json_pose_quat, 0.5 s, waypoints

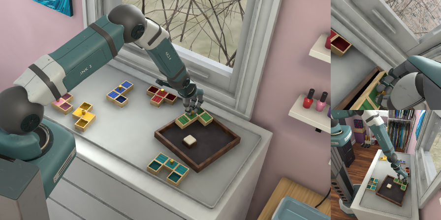R 624 -289 76, -10 -4 -99, 93 -37 -7, 5, tips 15 37 123, 23 55 125, 6 59 125. Base. Camera -573 -545 1222, 70 21 -69, 34 -94 6
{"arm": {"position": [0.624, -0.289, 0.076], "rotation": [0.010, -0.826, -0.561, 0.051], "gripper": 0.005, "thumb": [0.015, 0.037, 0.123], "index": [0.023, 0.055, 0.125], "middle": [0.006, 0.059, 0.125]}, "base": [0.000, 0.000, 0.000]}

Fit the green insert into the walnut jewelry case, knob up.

{"arm": {"position": [0.624, -0.288, 0.065], "rotation": [0.009, -0.827, -0.560, 0.052], "gripper": 0.000, "thumb": [0.015, 0.043, 0.121], "index": [0.023, 0.053, 0.124], "middle": [0.006, 0.053, 0.122]}, "base": [0.000, 0.000, -0.001]}
